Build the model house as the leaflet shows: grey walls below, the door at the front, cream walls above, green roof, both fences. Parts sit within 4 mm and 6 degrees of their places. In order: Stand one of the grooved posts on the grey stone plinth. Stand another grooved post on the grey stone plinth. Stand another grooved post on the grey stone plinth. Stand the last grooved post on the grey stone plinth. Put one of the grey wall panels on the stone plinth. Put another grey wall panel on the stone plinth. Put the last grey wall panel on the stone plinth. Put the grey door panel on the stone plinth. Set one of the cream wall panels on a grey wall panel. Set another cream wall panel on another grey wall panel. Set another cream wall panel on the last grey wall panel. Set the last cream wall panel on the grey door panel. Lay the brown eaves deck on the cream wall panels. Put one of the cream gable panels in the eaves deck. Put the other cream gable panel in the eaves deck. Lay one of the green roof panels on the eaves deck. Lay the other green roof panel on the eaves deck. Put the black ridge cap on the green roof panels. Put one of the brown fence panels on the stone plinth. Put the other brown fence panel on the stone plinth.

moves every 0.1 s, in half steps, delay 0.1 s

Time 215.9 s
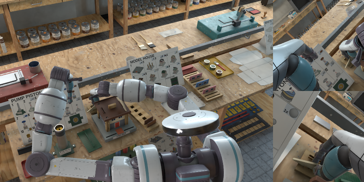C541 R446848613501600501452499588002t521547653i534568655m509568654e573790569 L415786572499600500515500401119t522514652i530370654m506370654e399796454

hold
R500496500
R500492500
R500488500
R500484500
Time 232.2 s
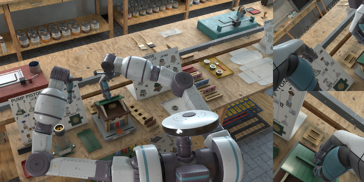C541 R469813594524586455460551576003t521545653i534568655m509568655e577764567 L415786572499600500515500401119t522514652i530370654m506370654e399796454

R500504502
R500504502
hold
hold
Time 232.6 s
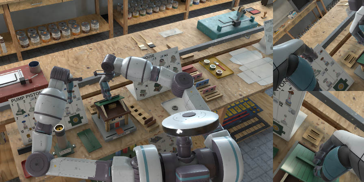C541 R469814595524586455460551576003t521545653i534568655m509568655e577764567 L415786572499600500515500401119t522514652i530370654m506370654e399796454

hold
R500500500t500506498i499497499m500497499
R500498500t501500500i500499500m500499500
Rt500499500i500501500m500501500
hold
Rt500499500i500501500m500501500
Ri500502500m500502500
Rt500495500i500506500m500506500
Rt500495500i500507500m500507500
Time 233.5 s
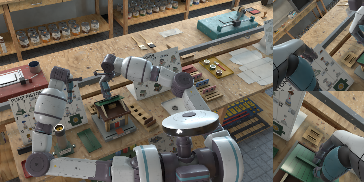C541 R469814595524586455460551576008t521542653i534571655m509571655e577764567 L415786572499600500515500401119t522514652i530370654m506370654e399796454

Rt500497500
hold
R500498500
R498496502m500500499
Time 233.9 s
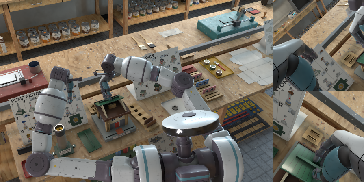C541 R469814595524586455460551576018t521538653i534577655m509577655e577764567 L415786572499600500515500401119t522514652i530370654m506370654e399796454

R496490504e494490494
R495484508t500501500e487490493
R495474508e489488491
R496462502500498502500e491484493
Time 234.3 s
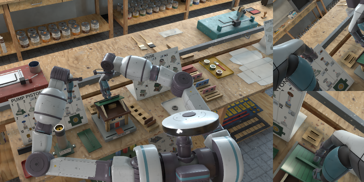C541 R468811596524586455460551576018t521539653i534577655m509577654e575762566 L415786572499600500515500401119t522514652i530370654m506370654e399795453

R495452490500492504500e497474492
R490450479502482506500
R486456467505474510500
R481470459507470512500
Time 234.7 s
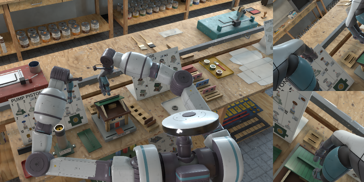C541 R467801593525587458451549572017t521539653i534577655m509577654e575757564 L416786572499600500515500401119t522514652i530370654m506370654e399795454

R481482455505466514500
R481494455505466514500
R483500457505466514500
R481504457503464514500e514498505
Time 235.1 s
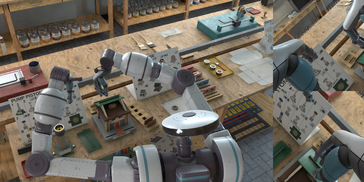C541 R462798585526591469431540560017t521539653i534577655m509577654e578758566 L415786572499600500515500401119t522514652i530370654m506370654e399795453

R481506455503464514500e512486501
R481510455505466512500e510494501
R483514455503466512500e507514508
R481514457503464514500e507520510
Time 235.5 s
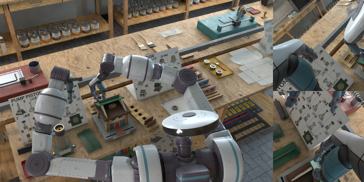C541 R458800574525595480413531538017t521539653i534577655m509577654e580757566 L415786572499600500515500401119t522514652i530370654m506370654e399796454

R481518459503464514500e506502504
R483520457503464512500e504502502
R483518455503466512500e496514504
R481522453501466512500e497534508
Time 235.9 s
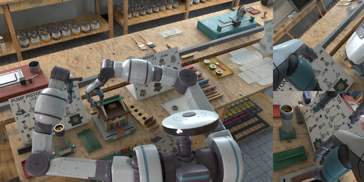C541 R454804567521597488404523516017t521539653i534577655m509577654e581759567 L416786572499600500515500401119t522514652i530370654m506370654e399796454

R481526457501464512500e494530506
R481530457503464512500e492510501
R483532457503464510500e494514500
R483538455503464510500e488532503
